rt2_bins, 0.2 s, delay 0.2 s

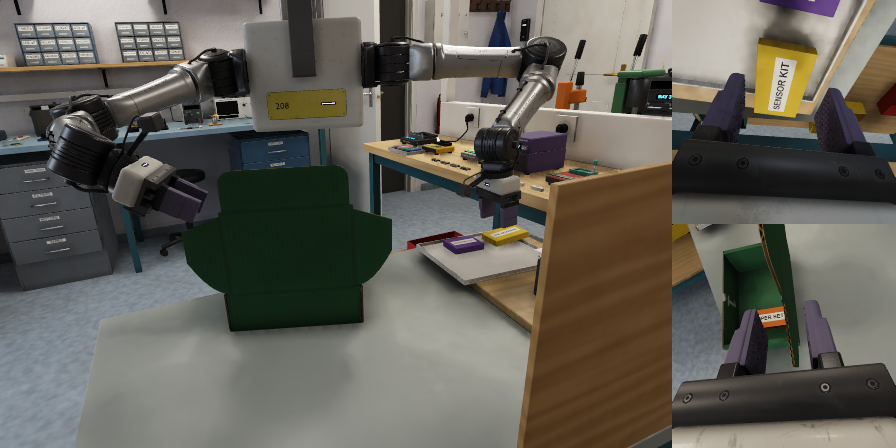R 611 -160 242, -4 86 -50, 100 4 -2, 36. L 315 444 86, -3 12 -99, -96 -28 0, 65. Camera 1248 67 429, -94 -1 -34, 1 100 -5

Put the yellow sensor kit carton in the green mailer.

0 128 128 128 128 128 128 158 128 128 127 128 128 127 79
